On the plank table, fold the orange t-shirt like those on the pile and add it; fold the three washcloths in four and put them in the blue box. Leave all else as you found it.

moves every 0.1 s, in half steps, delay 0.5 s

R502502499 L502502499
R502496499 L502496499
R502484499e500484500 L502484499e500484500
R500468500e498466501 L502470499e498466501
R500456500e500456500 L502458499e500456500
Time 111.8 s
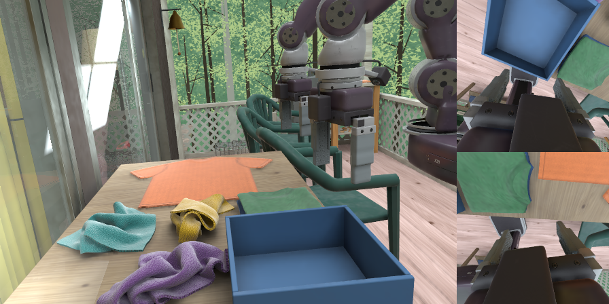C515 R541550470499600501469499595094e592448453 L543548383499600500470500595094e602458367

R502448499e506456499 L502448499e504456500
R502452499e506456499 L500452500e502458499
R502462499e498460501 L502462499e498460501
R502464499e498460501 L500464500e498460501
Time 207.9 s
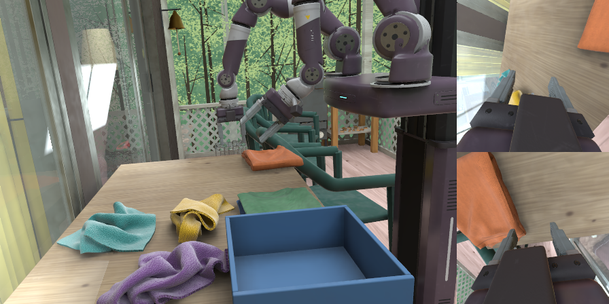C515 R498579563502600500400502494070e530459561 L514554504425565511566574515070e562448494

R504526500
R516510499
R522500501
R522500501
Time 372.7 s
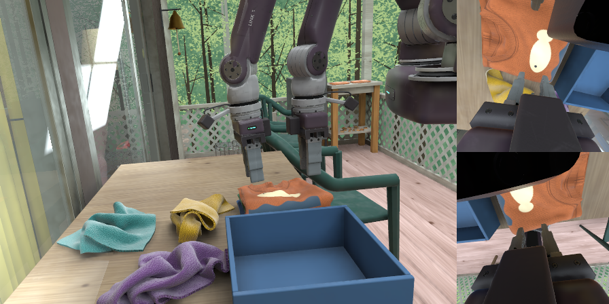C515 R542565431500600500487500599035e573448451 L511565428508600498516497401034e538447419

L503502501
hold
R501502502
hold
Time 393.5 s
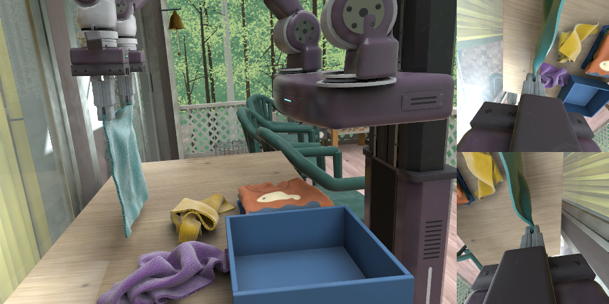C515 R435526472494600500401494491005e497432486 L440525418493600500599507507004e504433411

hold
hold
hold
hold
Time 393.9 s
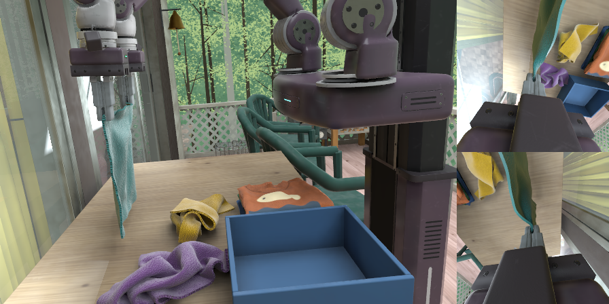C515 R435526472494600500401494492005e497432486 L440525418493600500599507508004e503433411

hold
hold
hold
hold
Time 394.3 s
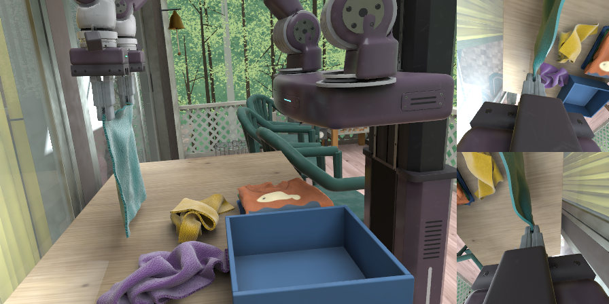C515 R435526472494600500401494492005e497432486 L440525418493600500599507508004e503433411

hold
hold
hold
hold
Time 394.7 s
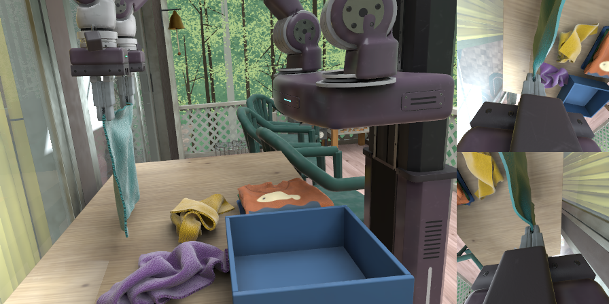C515 R435526472494600500401494492005e497432486 L440525419493600500599507508004e503433411

hold
hold
hold
hold
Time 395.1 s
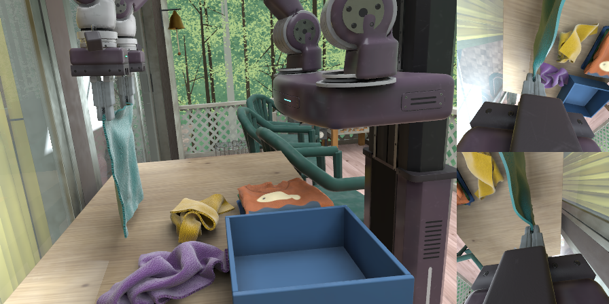C515 R435526472494600500401494492005e497432486 L440525418493600500599507508004e503433411

hold
hold
hold
hold
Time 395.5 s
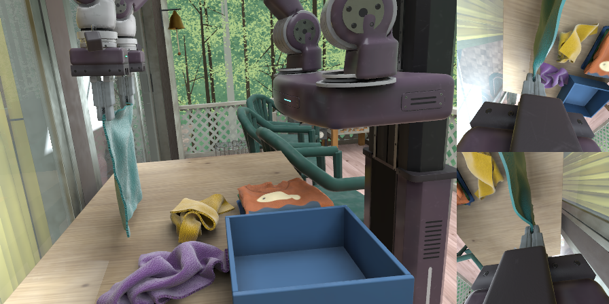C515 R435526472494600500401494492005e497432486 L440525419493600500599507508004e503433411

hold
hold
hold
hold
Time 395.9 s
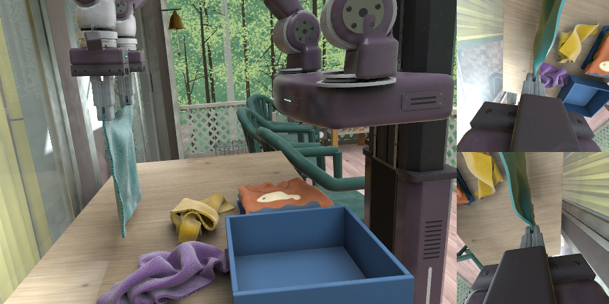C515 R435526472494600500401494492005e497432486 L440525418493600500599507508004e503433411

hold
hold
hold
hold
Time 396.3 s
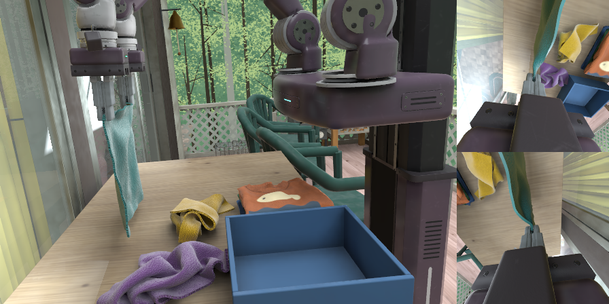C515 R435526472494600500401494492005e497432486 L440525418493600500599507508004e503433411

hold
hold
hold
hold
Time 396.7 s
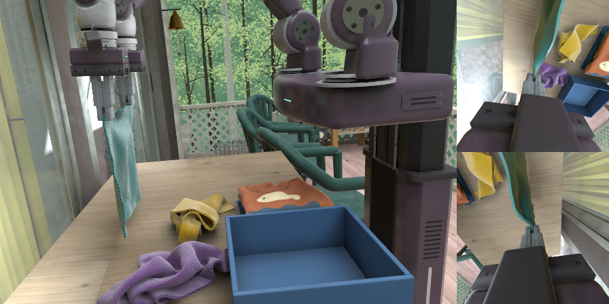C515 R435526472494600500401494492005e497432486 L440525418493600500599507508004e503433411

hold
B500499500
B498491500
B496478500
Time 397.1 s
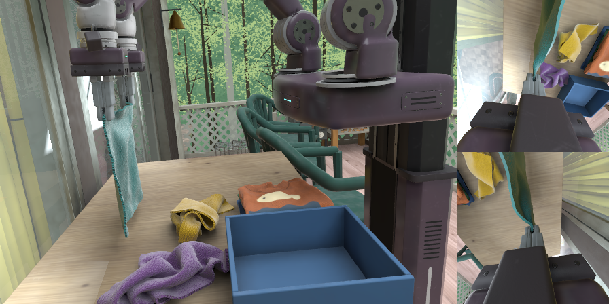C515 R435526472494600500401494492005e497432486 L440525418493600500599507508004e503433411

B493464500
B491452500
B490445501
B489442501
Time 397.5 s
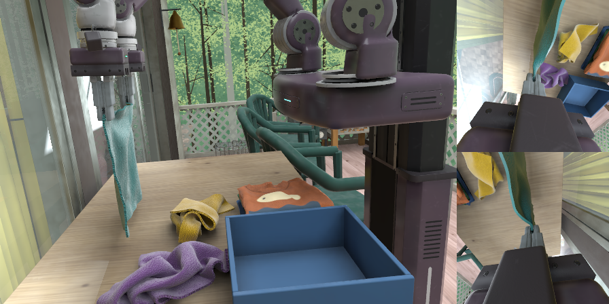C515 R435526473494600500401494492005e497432486 L440525419493600500599507508004e503433411

B489444501
B490450500
B493460500
B495472500
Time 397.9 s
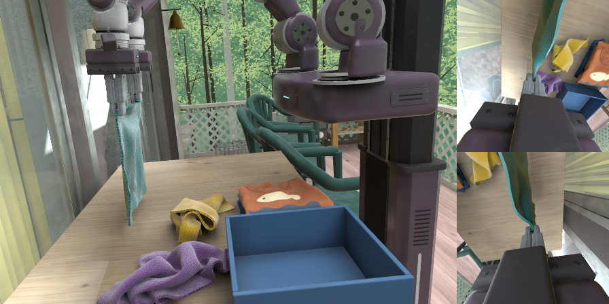C515 R437526490494600500401494492005e499432501 L442525436493600500599507508004e505433425

B497487500
hold
hold
hold
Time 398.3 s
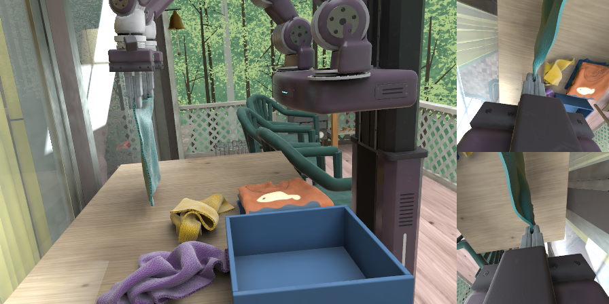C515 R440526514494600499401494492005e501432524 L445525460493600499599507508004e508433449

hold
hold
hold
hold
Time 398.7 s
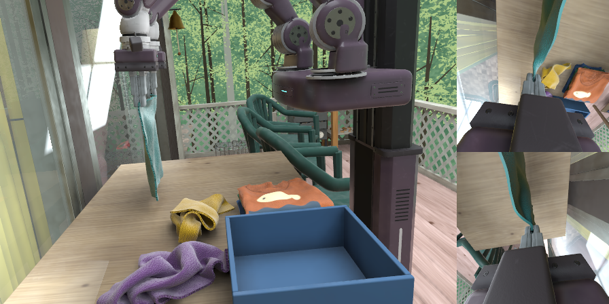C515 R441526518494600500401494492005e502432532 L445525464493600500599507508004e509433457

hold
hold
R506504513 L506504510
R511506526 L513508520
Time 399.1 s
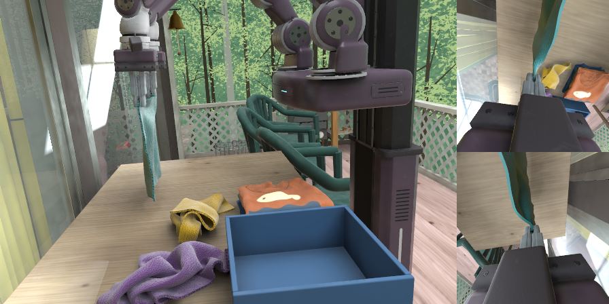C515 R440526518494600500401494492005e502432532 L445525464493600500599507508004e509433457

R514508531 L513508525
R514508531 L513506525
R513508532 L513508525
R512508530 L512508523
